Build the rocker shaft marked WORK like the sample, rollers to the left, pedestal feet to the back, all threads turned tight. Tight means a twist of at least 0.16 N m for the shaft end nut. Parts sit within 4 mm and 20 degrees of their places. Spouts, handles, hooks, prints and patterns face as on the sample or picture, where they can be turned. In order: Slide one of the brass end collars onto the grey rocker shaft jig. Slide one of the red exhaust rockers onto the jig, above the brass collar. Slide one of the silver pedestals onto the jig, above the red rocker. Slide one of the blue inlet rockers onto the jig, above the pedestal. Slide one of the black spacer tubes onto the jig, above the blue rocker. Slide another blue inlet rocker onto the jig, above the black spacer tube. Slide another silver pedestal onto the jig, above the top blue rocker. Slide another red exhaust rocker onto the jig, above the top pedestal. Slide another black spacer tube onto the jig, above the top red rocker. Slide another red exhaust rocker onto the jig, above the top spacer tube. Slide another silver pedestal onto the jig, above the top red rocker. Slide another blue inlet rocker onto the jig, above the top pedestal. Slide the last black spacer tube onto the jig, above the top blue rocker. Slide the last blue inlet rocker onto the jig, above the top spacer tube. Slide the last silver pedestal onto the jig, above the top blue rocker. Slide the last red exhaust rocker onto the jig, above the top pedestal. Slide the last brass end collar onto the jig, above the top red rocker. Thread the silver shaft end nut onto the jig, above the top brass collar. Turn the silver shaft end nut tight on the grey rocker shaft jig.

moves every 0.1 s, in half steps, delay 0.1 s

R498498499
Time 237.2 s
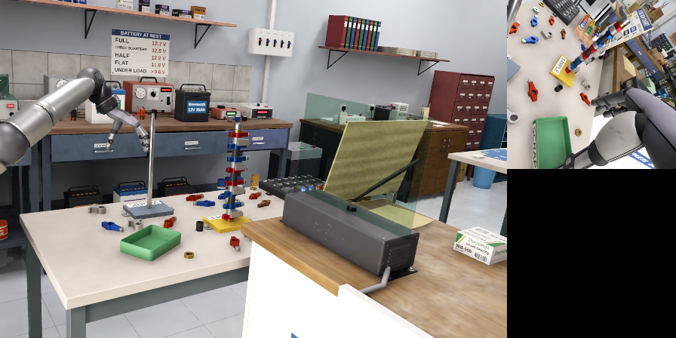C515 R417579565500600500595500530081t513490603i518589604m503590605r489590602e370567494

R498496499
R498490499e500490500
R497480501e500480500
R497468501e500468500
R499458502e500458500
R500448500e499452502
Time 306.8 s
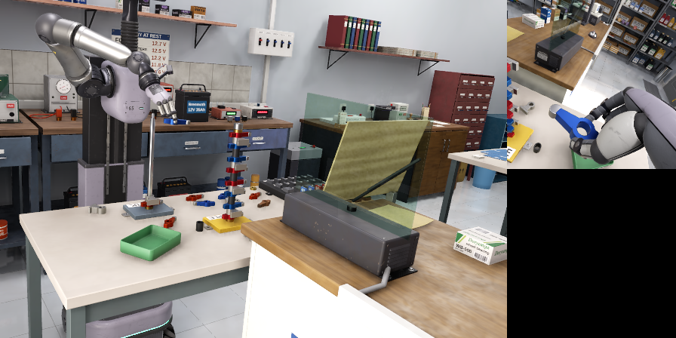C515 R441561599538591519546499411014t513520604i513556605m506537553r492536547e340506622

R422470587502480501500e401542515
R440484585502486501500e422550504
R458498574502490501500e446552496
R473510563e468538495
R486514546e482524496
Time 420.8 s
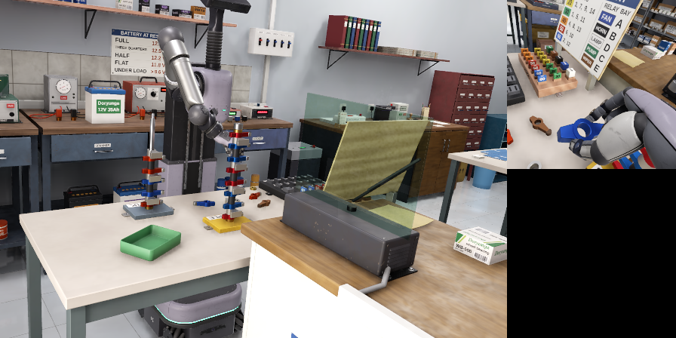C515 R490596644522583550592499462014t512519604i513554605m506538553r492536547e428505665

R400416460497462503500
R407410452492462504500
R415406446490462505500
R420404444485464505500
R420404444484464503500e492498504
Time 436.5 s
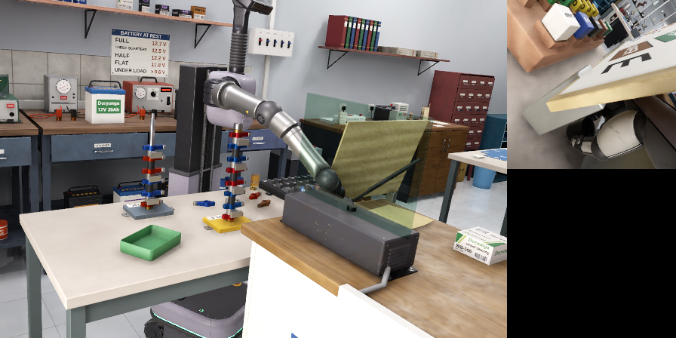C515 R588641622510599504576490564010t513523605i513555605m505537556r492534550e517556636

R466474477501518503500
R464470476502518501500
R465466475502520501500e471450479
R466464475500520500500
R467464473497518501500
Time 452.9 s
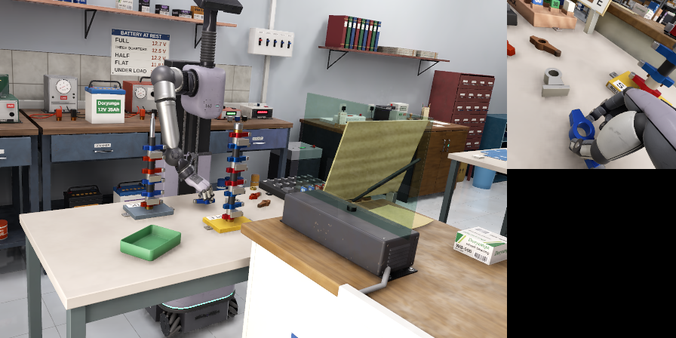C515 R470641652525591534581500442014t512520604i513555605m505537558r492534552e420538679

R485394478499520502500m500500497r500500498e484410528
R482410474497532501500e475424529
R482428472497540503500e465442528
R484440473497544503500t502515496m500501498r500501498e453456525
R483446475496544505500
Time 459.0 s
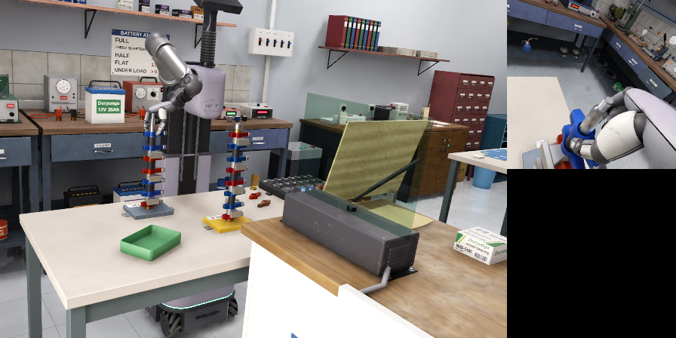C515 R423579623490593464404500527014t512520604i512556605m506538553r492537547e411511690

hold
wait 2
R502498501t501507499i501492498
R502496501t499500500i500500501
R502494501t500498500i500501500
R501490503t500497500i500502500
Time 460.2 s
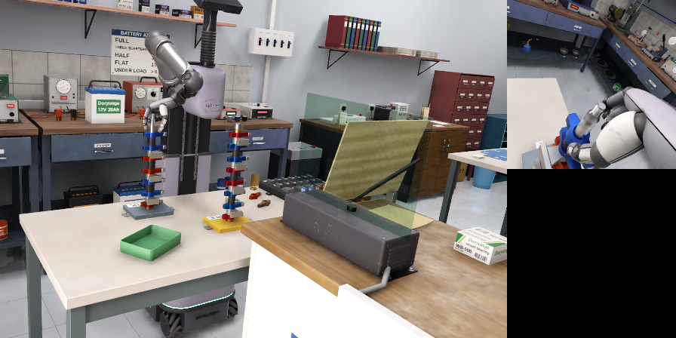C515 R424575624490593464404500527027t512512604i512566605m506537555r492536549e411509691

R566538564m500500505r500499504
R579568552500494500500i500502500r500499504
R584584539497490501500
R587590529497484501500
R588588527497482501500
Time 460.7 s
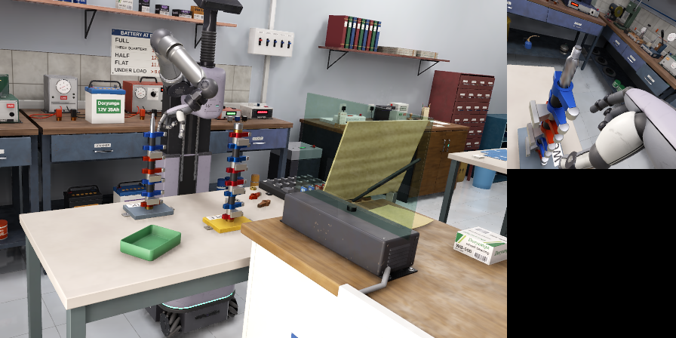C515 R437583635491592463403500524045t513500604i513579605m506536562r492534555e417508691

R592584527498480499500
R598576529496478499500
R604568531496478499500
R607560534496478499500
R611554535498478499500
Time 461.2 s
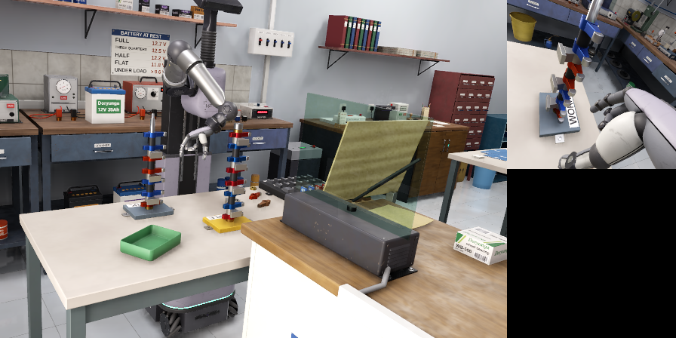C515 R457601641496591460400500510045t513500604i513579605m506536562r492534555e434516687

R612550538498478499500
R613550541498480499500
R611552540498480499500
R605556540498480499500
R597558537500480500500
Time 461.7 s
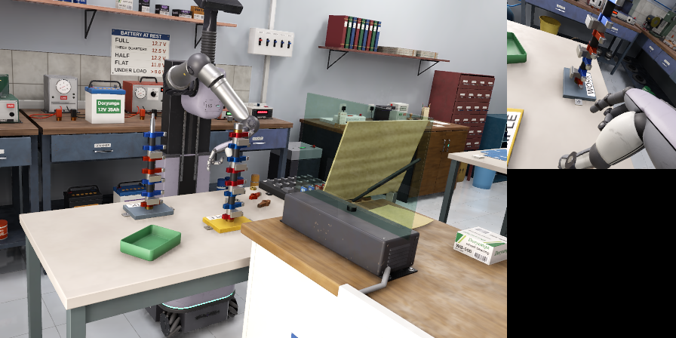C515 R482613648502591458400500494045t513500604i513579605m506536562r492534555e452527690

R580558531500482500500
R565556526498486499500
R548552519499490497500
R535546515
R520530509
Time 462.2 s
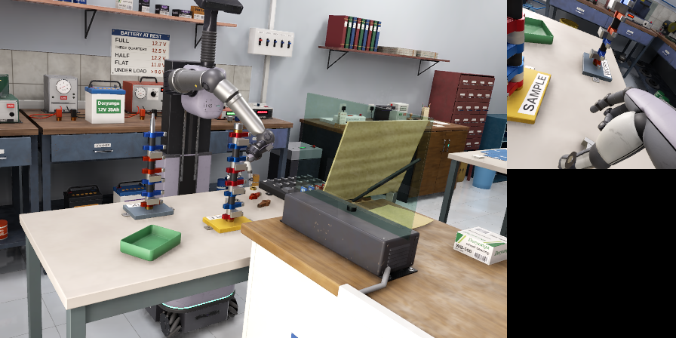C515 R499626654507591458402499483045t513500604i513579605m506536562r492534555e465540695

hold
hold
hold
hold
R499498502 B496501500
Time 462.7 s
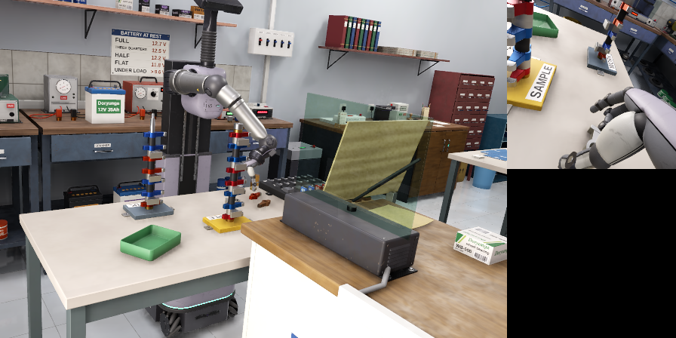C515 R502630655508591458402500481045t513500604i513579605m506536562r492534555e467544696

B485503500
B473506500
B470507500
B478505500
hold
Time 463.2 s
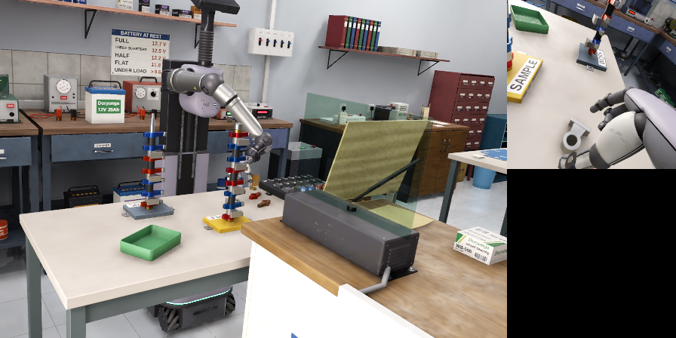C515 R497629666508590458402500481045t513500604i513579605m506536562r492534555e463543705

hold
hold
hold
hold
hold
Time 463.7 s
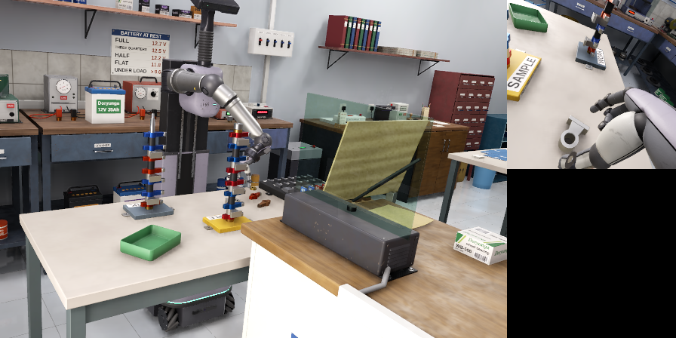C515 R497630665508591458402500482045t513500604i513579605m506536562r492534555e463544707

hold
hold
R489520490
R479538482
R475552480500502500500
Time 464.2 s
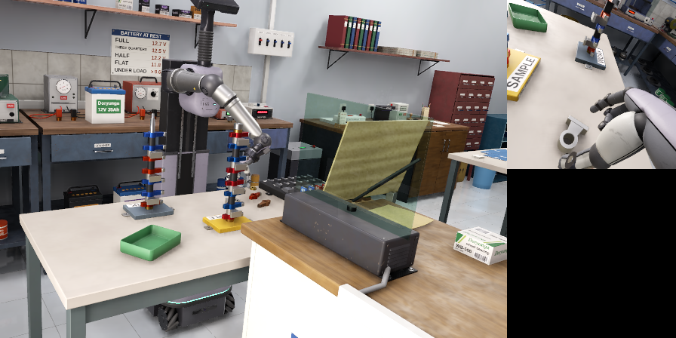C515 R496631665508591458402500481045t513500604i513579605m506536562r492534555e463544706

R482554485
R490548492
R496542499
R497534501
R499528502
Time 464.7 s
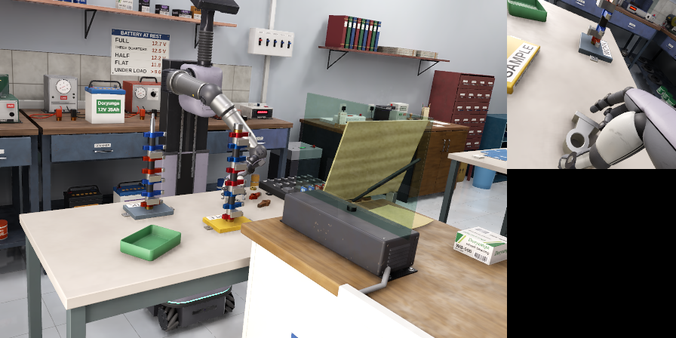C515 R493642662508591459402500482045t513500604i513579605m506536562r492534555e462553706

R499516502
hold
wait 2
Rt500504500i500496500
Rt500505500i500495500
Ri500495500
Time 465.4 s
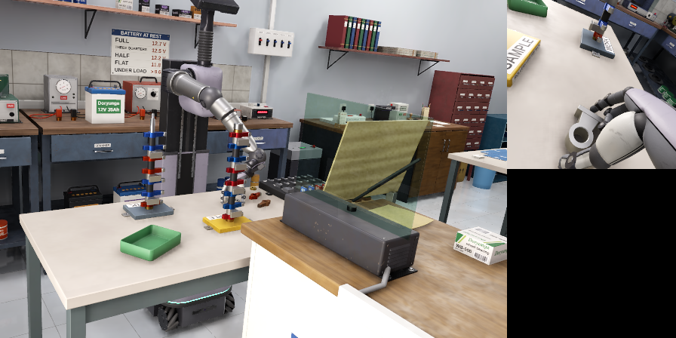C515 R493645662508591458402500482045t513500604i513578605m506536562r492534555e463557707

Rt500504500i500495500
Rt500504500i500495500
Ri500495500
Rt500504500i500495500
Rt500503500i500495500
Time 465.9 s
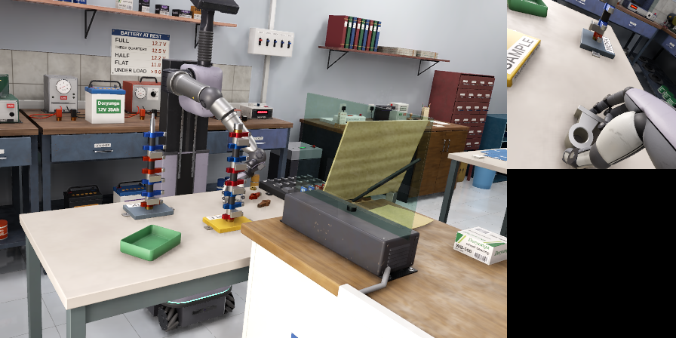C515 R493645662508591458402500482033t513507604i513569605m506536562r492534555e463557707

Rt500501500i500499500
Rt500505500i500494500r500500499
Rt501512499i501489499m500500497r500500497
Rt501515499i501486498
R499494502
R499466502t501516499i501484498m500500497r500500498
R497434503500498500500t501516498i501485498r500500498
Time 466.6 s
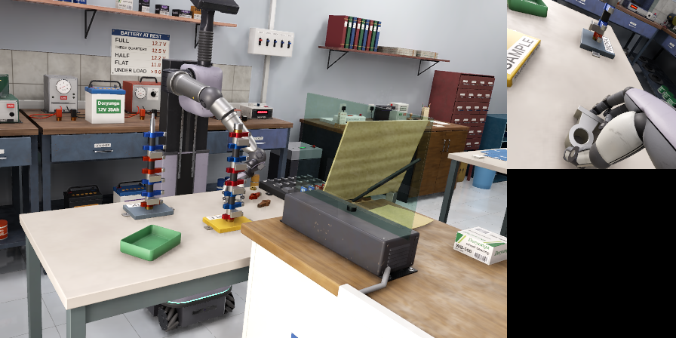C515 R493645662508591459402500482031t513509605i513567605m506536559r492534552e463557707

R491402501498490499500m500500497r500500498
R481386500498478499500
R469388493494466500500m500500497r500500498
R457400489492460499500
R450414484489458496500
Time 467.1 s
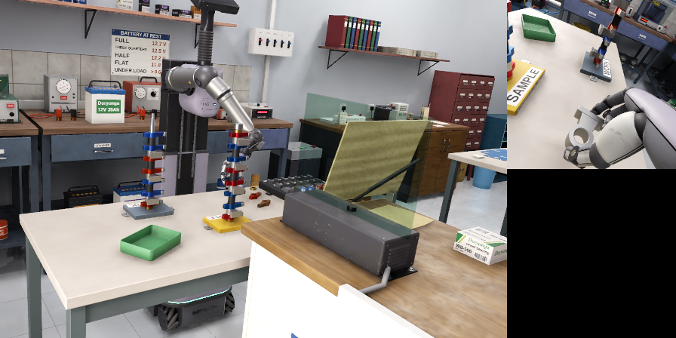C515 R490624661514590458405500468030t513509605i512567605m506537555r492534550e457537703

R445422480486458493500m500501498r500501498
R443428475484458492500
R442430473484458490500
R442432471485458488500e416426510
R441432468487456489500
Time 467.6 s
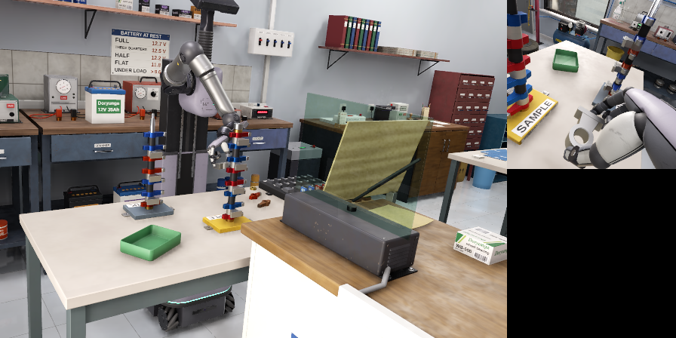C515 R479608655533583456420500440031t513509604i512567605m506538553r492535547e441516702

R444430467489456490500
R447426464491456490500
R450422461494456494500
R455420458497454497500
R458418457499452502500
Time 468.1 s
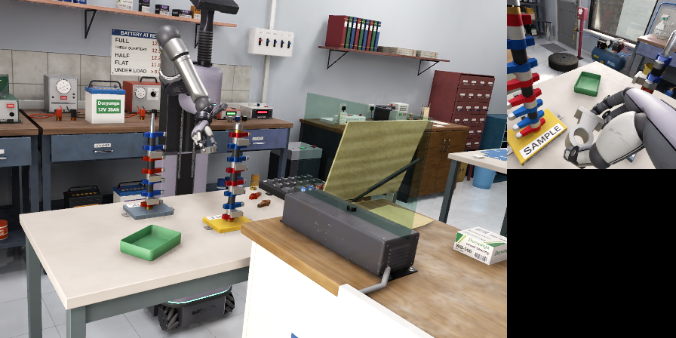C515 R467592647553577465444500417031t513509604i512567605m506538553r492535547e418503706

R462416457501454504500
R463416455503454510500
R465418456504456512500t500515498r499501499
R465418456503456516500
R465420456502456518500
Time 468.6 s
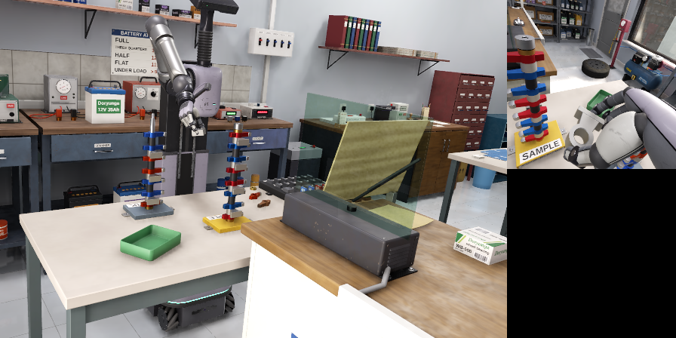C515 R459575638557581486475500403031t513509604i512567605m506538553r491536547e406495715

R461424456501456520500
R455430458501458520500
R446436461500458517500
R435444462498456516500
R422456462500456513500
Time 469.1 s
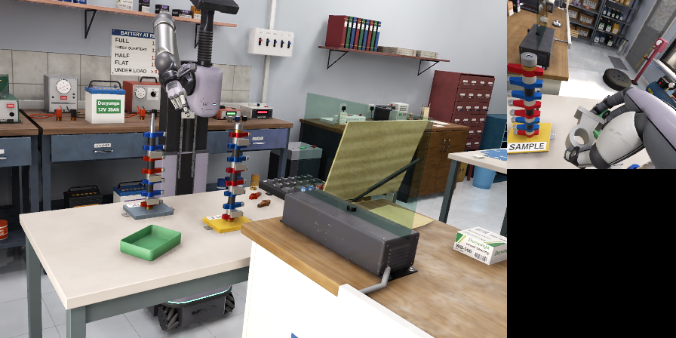C515 R449560629547588503508500400031t512509604i512567605m506538553r491536546e411492718

R412470462499458510500
R410486468498468506500
R412498473499480502500
R425506479
R440510485500496500500
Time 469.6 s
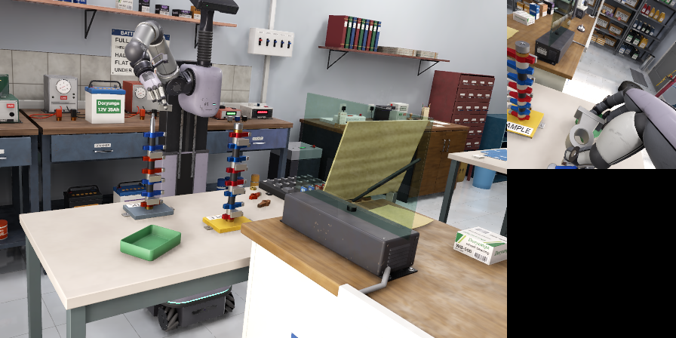C515 R430556621540591514532500405031t512509604i512567605m506538553r491536546e401500710

R463508491
hold
hold
hold
hold
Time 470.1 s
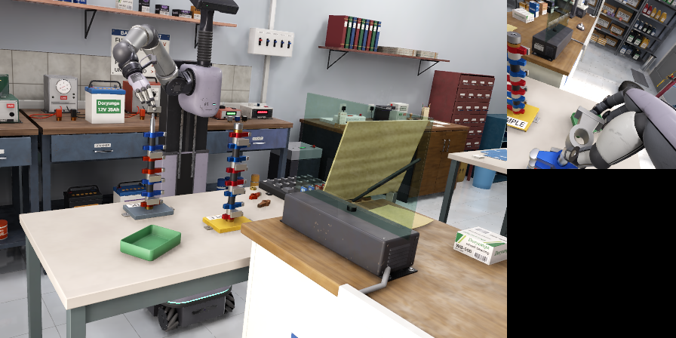C515 R423557619540591514533500406031t512509604i512567605m506538553r491536546e397505708

hold
hold
R503498503
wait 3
R503502503
R507508505
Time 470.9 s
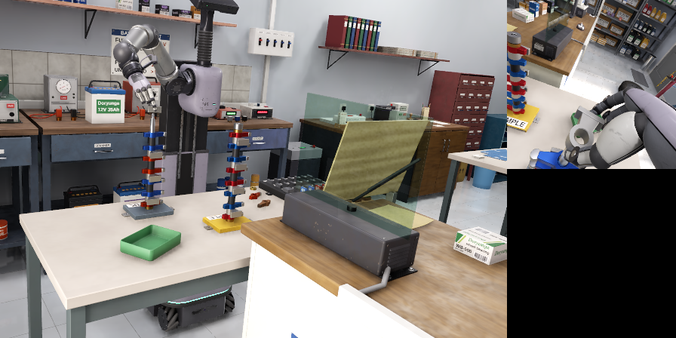C515 R424557619540591514533500406031t512509604i512567605m506538553r491536546e398505708

R507516505
R505524504
R501528503500496500500
R501532503500492500500
R503536503500482500500
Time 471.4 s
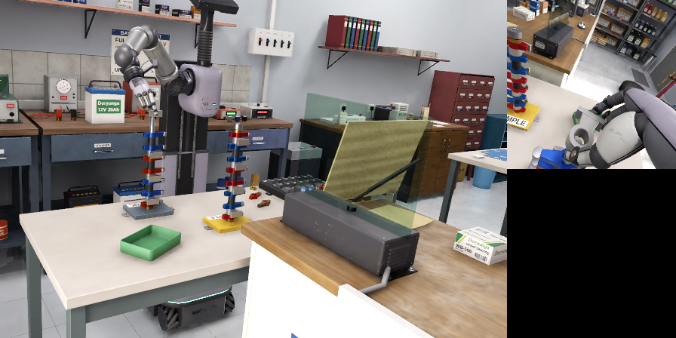C515 R424561620540591514534500406031t512509604i512567605m506538553r491536546e397505707

R503540503500476500500
R506544502500470500500
R506546502500470500500
R503542503500478500500
R503532503500488500500
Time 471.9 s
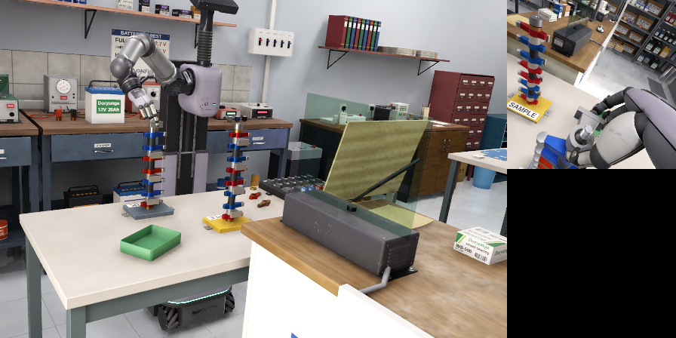C515 R425571620537591521549500413031t511509604i512567605m506538553r491536546e395514702

R503518503
hold
R501500503
hold
Rt503515499
hold
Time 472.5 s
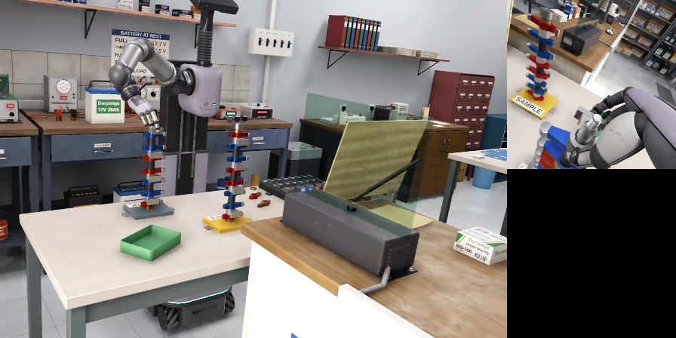C515 R425575620536591523554500416031t511509604i512567605m506538553r491536546e395517700

Rt501508500i501492500
Rt499500500i500500501
R503496503t499499500i500502500
R501494503t500497500i500503500
R501484503t500496500i500503500
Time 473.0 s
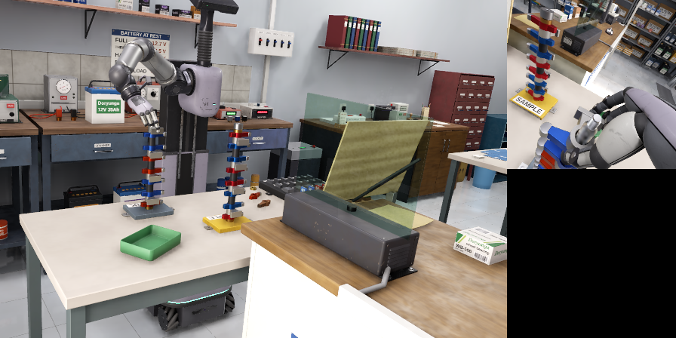C515 R425575620536591523554500416034t511507604i512569606m506538553r491536546e395517700

R501472503t501492500i500508500m500499502r500499502
R494458500t501494500m500500505r500499504
R479448493m500500506
R496452499t501499500m500500505r501499505
R541468517500498500500m500500505r501499505
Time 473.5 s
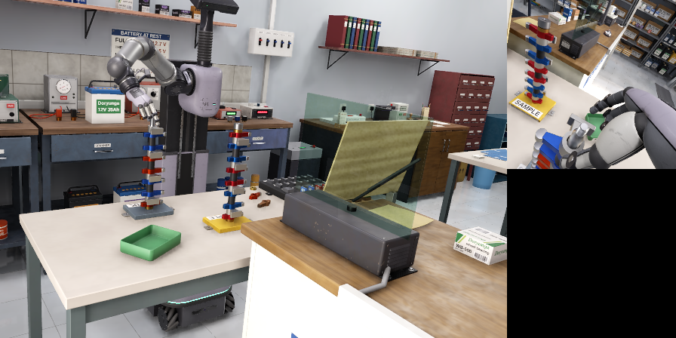C515 R423568619536591523554500416044t512500605i512577606m506537558r491535550e396516701

R589488536
R613504551m500500503r500499503
R619518560497498503500
R613530564496498505500
R607540568493498508500e540458525
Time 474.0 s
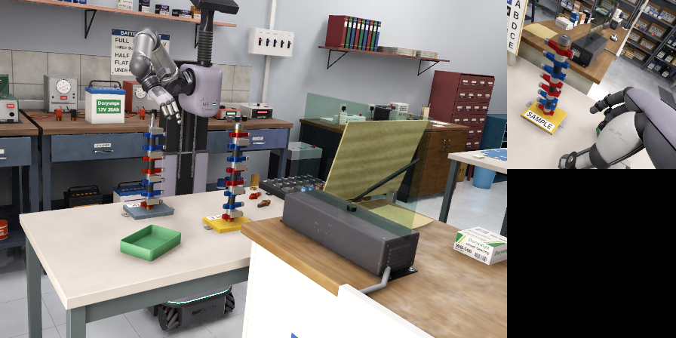C515 R442567627534591523555500416045t513500605i512578606m506537562r492534555e400507705

R602548571492498510500e543464522
R598554576492496512500e543470517
R593558578492496512500e540480512
R589564579492496512500e538488505
R584568579494498511500
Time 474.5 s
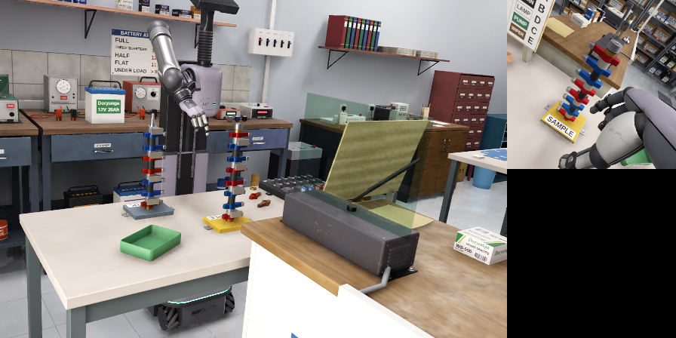C515 R463579643527595518557500418045t513500605i512578606m506537562r492533555e408500709

R580570580495498509500
R577574581496496505500
R573576581499496502500
R571578581501496496500
R570580578505498493500
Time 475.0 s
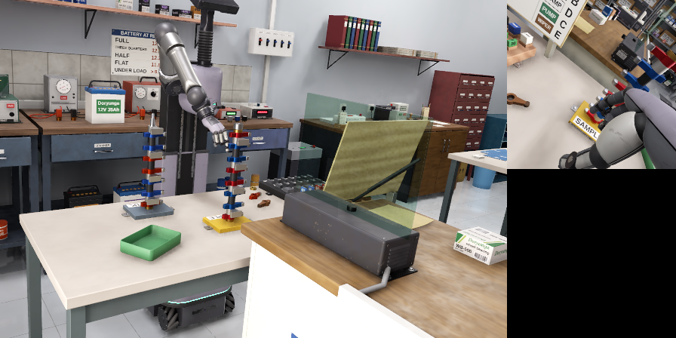C515 R480595659522596516559500419045t513500605i512578606m506537562r492533555e416501707

R568582577505498491500
R567584575507498492500
R567586575508496490500
R565586572505496491500
R563588567505496491500
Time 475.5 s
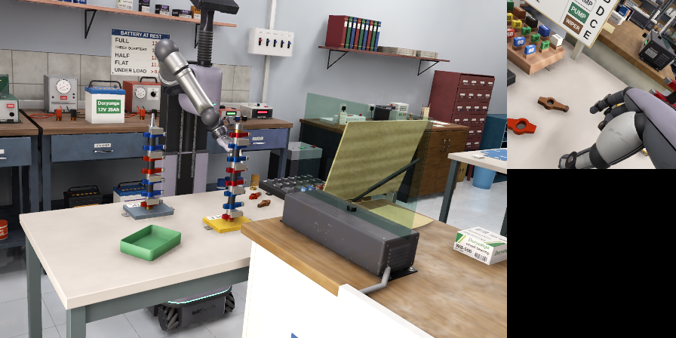C515 R495614676527594521560501420045t513500605i512578606m506537562r492533555e419516697

R557584559
R551576548
R544566537
R535556527
R526542518
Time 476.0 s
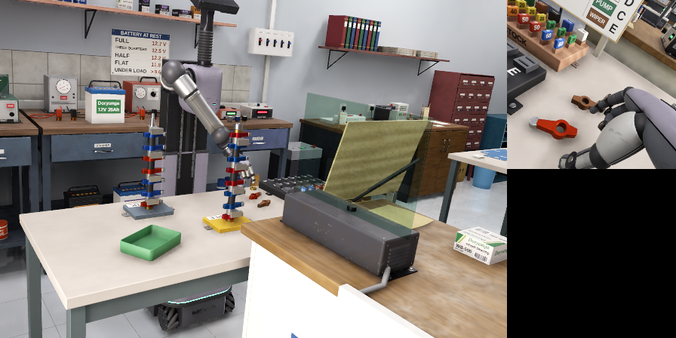C515 R506631686529593523561500421045t513500605i512578606m506537562r492533555e427534691

hold
hold
R501500503
hold
hold
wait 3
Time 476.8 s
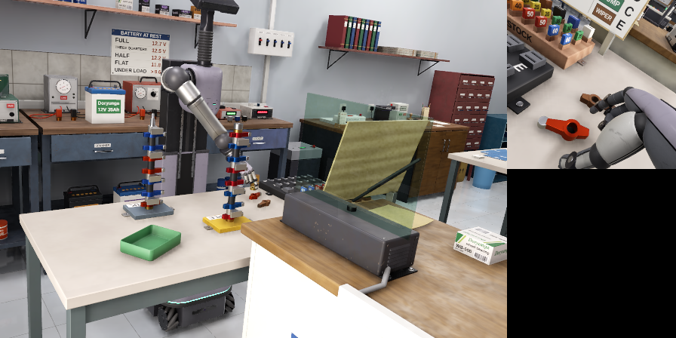C515 R509635688529593523562500421045t513500605i512578606m506537562r492533555e431540691

R499500502
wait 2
R516514497500498500500t500508500i500493500
R530530494501496498500t500502500i500499500
R532542493t500506500i500495500m500500499r500500499
R523542495m499500500r500501500
R511538498
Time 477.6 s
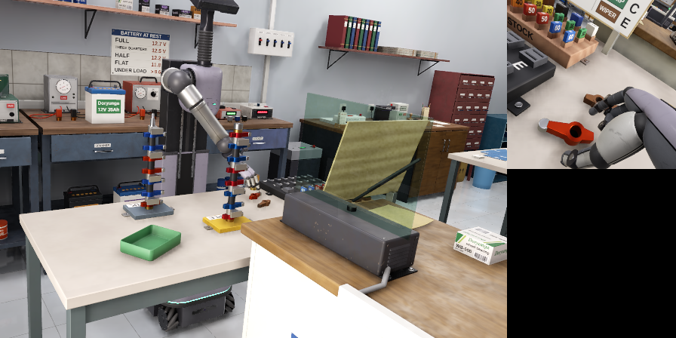C515 R512639687529593524563500422039t513504605i512574606m506537562r492533555e434544691

R502530501t500503500i500497500m500500501r500500501
R501518503t500503500i500497500
R501508503t500503500i500497500
Rt500501500i500499500
Rt501507499i501493499m500500498r500500499
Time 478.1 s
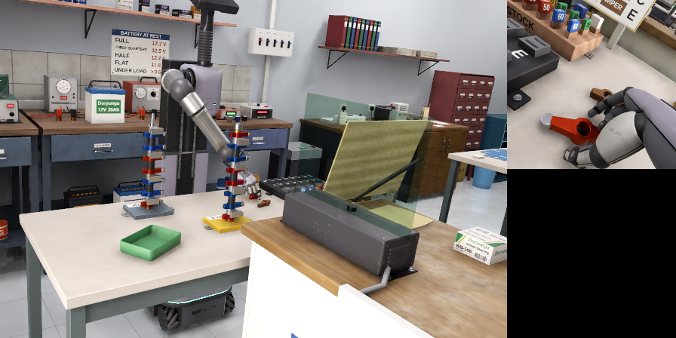C515 R513645686530592524563500422032t513509605i512569606m505537563r492534556e435550691

Rt500501500i500499500m500500499
Rt501508499i501493499m500500499
Rt500504500i500495500m500500501r500500501
Ri500495500r500500501
Rt499503500i499496500
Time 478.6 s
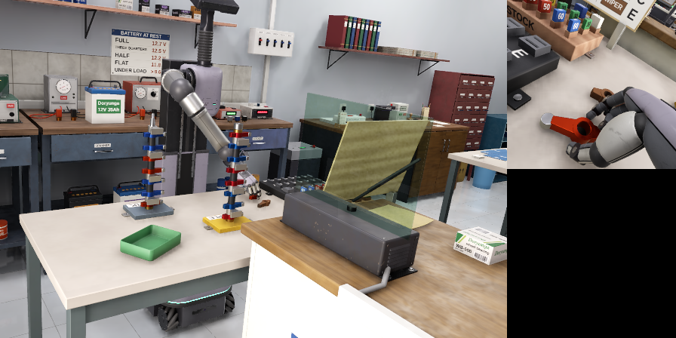C515 R514646686530592524563500422022t513515604i513563605m505537562r492534555e435550692

Rt499503500i499496500
Rt500503500i500495500
Rt500503500i500495500
Rt500504500i500495500
Rt500501500i500498499
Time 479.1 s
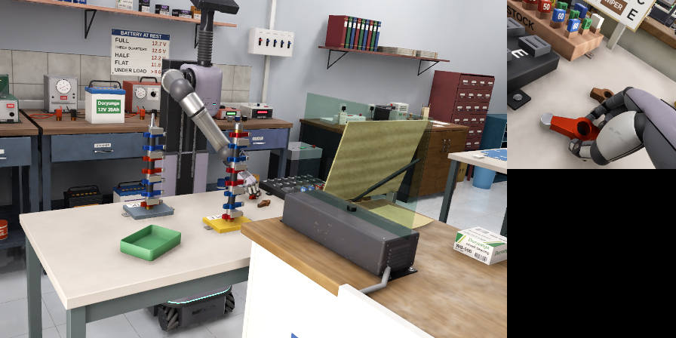C515 R514646686530592524563500422016t513519604i512558605m505537562r492534556e435550691

Rt500506499i501493498m500500499r500500498
Rt501512497i502488496m500500497
R498482499t501514496i502487496r500500497
R498452493t501514496i502487496m500500497
R490418481t501514497m500500497r500500498
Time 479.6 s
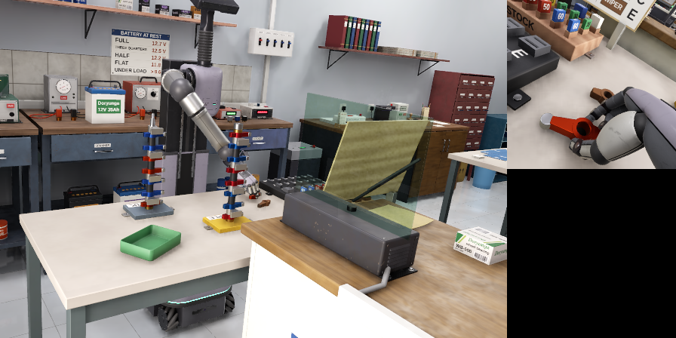C515 R513645686530592524563500422014t513520604i513556605m505537560r492534554e435550691

R478396467500502500500t501513497r500500498e470406502
R462390452500504500500m500500497r500500498e456402505
R445396440500506500500e443406509
R431404433500506500500m500500497r500500498e438414514
R421412431499506502500e436420519
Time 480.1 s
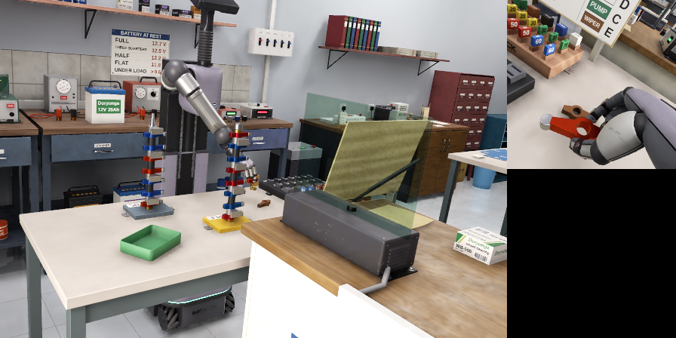C515 R508625678530592523561500421014t513520604i513556605m506537556r492534551e428532692

R415416434499508502500
R415416435499508502500m500501498r500501498
R417412436499508502500
R420408437499508502500
R422404440500508500500
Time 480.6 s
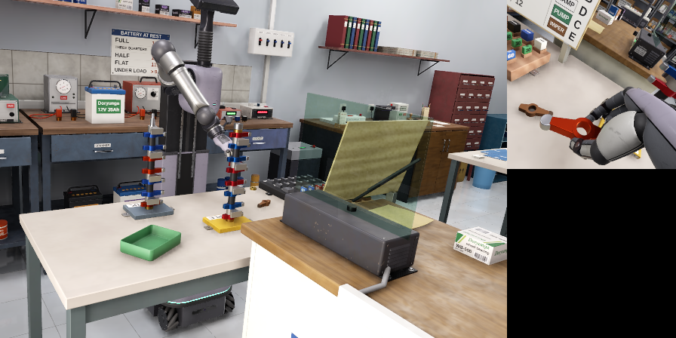C515 R490607663531593521557500418014t513520604i512556605m506538553r492535548e415515697

R423402443500508500500r500501499
R425400443500508500500
R427398444500508500500
R427398444503508499500
R424398445503506497500
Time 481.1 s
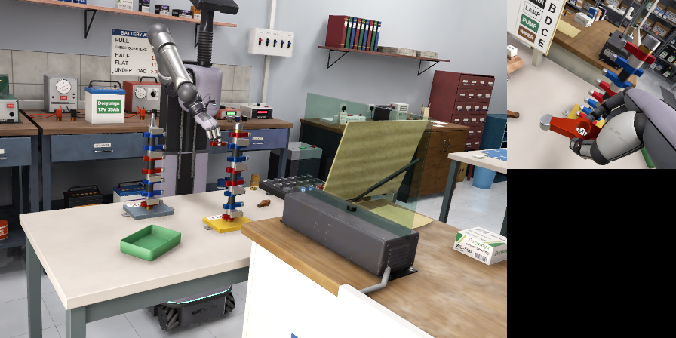C515 R473586650533592519552500414014t513520604i512556605m506538553r492536547e409502707

R420402446503506497500
R418406445501508496500
R411412445501508496500
R405420445501508496500
R396436448501508496500
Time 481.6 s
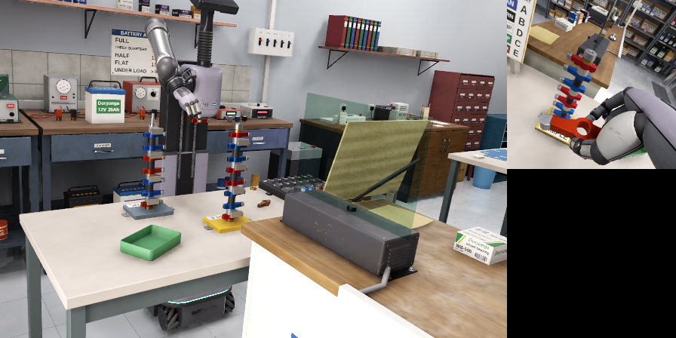C515 R455565637536591519547500412014t513520604i512556605m506538553r492536547e405497713

R387454447501508498500
R390474452501506498500
R400490460
R416502468
R432510476
